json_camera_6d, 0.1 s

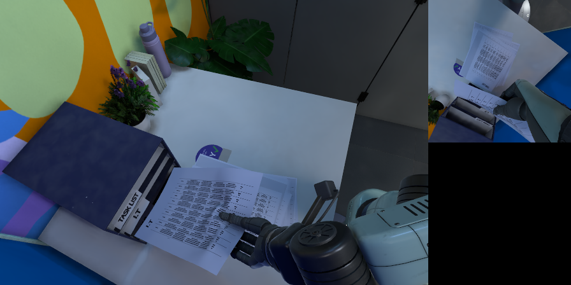R 26 152 493, -77 -21 60, 38 59 71, 0, tips 15 42 126, 21 53 126, 4 51 127, -13 47 122, -28 49 109. Camera 1569, -13 -48 -86
{"arm": {"position": [0.026, 0.152, 0.493], "rotation": [0.505, -0.777, 0.376, 0.383, 0.592, 0.709], "gripper": 0.000, "thumb": [0.015, 0.042, 0.126], "index": [0.021, 0.053, 0.126], "middle": [0.004, 0.051, 0.127], "ring": [-0.013, 0.047, 0.122], "little": [-0.028, 0.049, 0.109]}}

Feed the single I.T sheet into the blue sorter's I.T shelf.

{"arm": {"position": [-0.004, 0.150, 0.523], "rotation": [0.517, -0.780, 0.352, 0.379, 0.578, 0.723], "gripper": 0.000, "thumb": [0.016, 0.055, 0.122], "index": [0.020, 0.046, 0.124], "middle": [0.005, 0.045, 0.124], "ring": [-0.013, 0.048, 0.122], "little": [-0.028, 0.049, 0.109]}}
